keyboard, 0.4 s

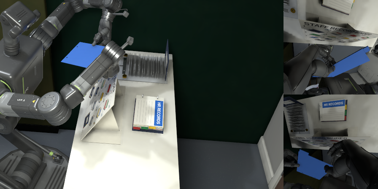R -82 1018 1278, -55 41 72, 49 86 -12, 33, tips 15 23 124, 24 70 126, 7 71 125, -10 40 66, -22 39 59. L -134 1046 1450, -59 24 -77, -31 -95 -6, 0, tips 15 -40 124, 24 -51 125, 6 -53 125, -10 -43 56, -22 -42 51. Base. Camera 1383, 6 68 73, 100 -9 0

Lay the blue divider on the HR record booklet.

R> a12 f12 w22 i6 q3 j6 x16 thumb 0 5 0 index 0 -7 0 middle 0 -7 0 L> d1 thumb 1 -1 -1
